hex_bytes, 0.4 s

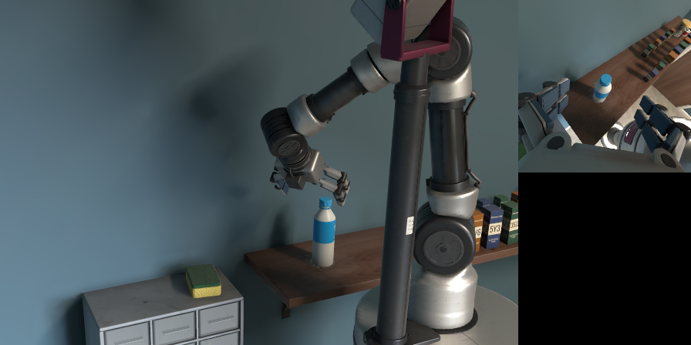R 132 599 1490, 31 71 63, 89 0 -45, 120. Camera 825, 1 35 94, 100 -2 0

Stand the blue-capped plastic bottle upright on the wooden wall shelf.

81E7FD7A1800800800008
